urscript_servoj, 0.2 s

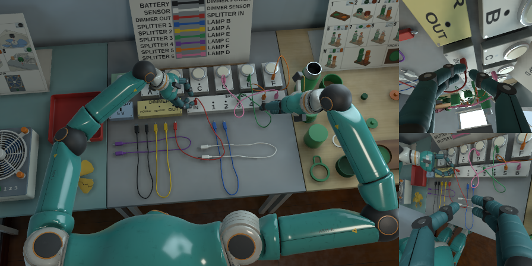R joints 146 121 -100 112 -54 76 -73, 437 -361 284, 34 47 -81, 17 -88 -44, 21, tips 0 -19 146, 12 18 147, -12 19 147. L joints 99 22 -53 61 -93 70 33, 597 -138 75, 1 -57 -82, 95 -26 19, 10, tips 0 14 145, 12 -7 144, -12 -19 147. Torso joints 391. Base. Camera -19 -120 1270, 37 -3 -93, -8 -100 0
servoj([2.5462, 2.1099, -1.7477, 1.9572, -0.9510, 1.3290, -1.2719]) # right
rq_move(213) # right
set_thumb([0.000, -0.019, 0.146]) # right
set_index([0.012, 0.018, 0.147]) # right
set_middle([-0.012, 0.019, 0.147]) # right
servoj([1.7341, 0.3870, -0.9275, 1.0582, -1.6200, 1.2252, 0.5810]) # left
rq_move(234) # left
set_thumb([0.000, 0.014, 0.145]) # left
set_index([0.012, -0.007, 0.144]) # left
set_middle([-0.012, -0.019, 0.147]) # left
set_torso([0.391])
set_base([0.000, 0.000, 0.0000])

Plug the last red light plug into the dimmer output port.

set_thumb([0.000, -0.020, 0.146]) # right
set_middle([-0.012, 0.020, 0.147]) # right
servoj([1.7604, 0.4779, -0.9194, 1.2161, -1.6313, 1.2618, 0.6174]) # left
rq_move(215) # left
set_thumb([0.000, 0.019, 0.145]) # left
set_index([0.012, -0.017, 0.146]) # left
